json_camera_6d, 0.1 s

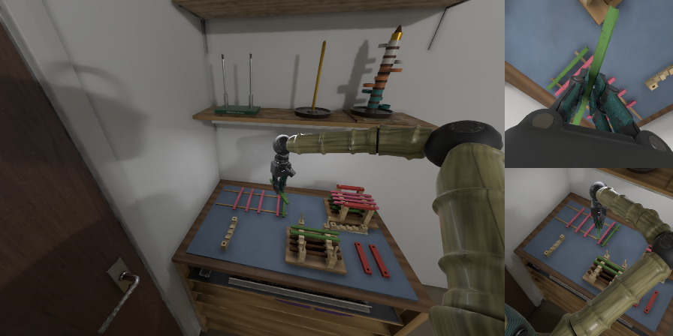R 130 100 836, 0 86 51, -95 15 -26, 13. Base. Camera 694, 0 -86 -51
{"arm": {"position": [0.130, 0.100, 0.836], "rotation": [0.299, 0.491, -0.818, -0.954, 0.153, -0.257], "gripper": 0.013}, "base": [0.000, 0.000, 0.000]}

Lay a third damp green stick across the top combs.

{"arm": {"position": [0.155, 0.110, 0.791], "rotation": [0.460, 0.447, -0.767, -0.888, 0.239, -0.394], "gripper": 0.012}, "base": [0.000, 0.000, 0.000]}
